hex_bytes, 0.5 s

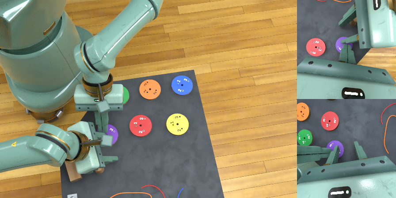R -94 826 183, 47 87 16, 31 1 -95, 47. L -111 808 235, 0 86 -52, -100 -1 -1, 1. Camera 849, 1 93 36, 100 -1 0

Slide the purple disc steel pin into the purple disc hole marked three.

8237F47AE8008008019397CE6DC814800800801FF0
